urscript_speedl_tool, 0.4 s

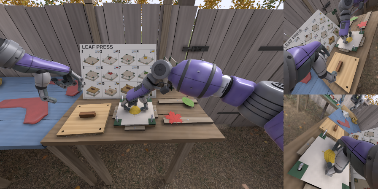R -30 320 323, -1 100 1, -100 -1 -1, 29, tips 15 17 107, 16 78 108, 6 44 66, -10 42 59. L -248 183 259, 0 100 0, -56 0 -83, 42, tips 15 -8 117, 15 -86 119, 6 -44 74, -10 -40 66. Base. Head 0 35. Camera 336, 0 57 82, 100 0 0

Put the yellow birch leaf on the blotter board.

speedl(in_tool([0.005, -0.002, -0.004, 0.00, 0.00, 0.04]), a=5) # right
rq_move(217) # right
set_thumb([0.000, 0.000, 0.000]) # right
set_index([0.000, 0.000, 0.000]) # right
set_middle([0.000, 0.000, 0.000]) # right
set_ring([0.000, 0.000, 0.000]) # right
speedl(in_tool([0.000, 0.000, 0.000, 0.00, 0.00, 0.00]), a=5) # left
rq_move(143) # left
set_thumb([0.000, 0.000, 0.000]) # left
set_index([0.000, 0.000, 0.000]) # left
set_middle([0.000, 0.000, 0.000]) # left
set_ring([0.000, 0.000, 0.000]) # left
set_base([0.000, 0.000, 0.000])
set_head([0.00, 0.00])
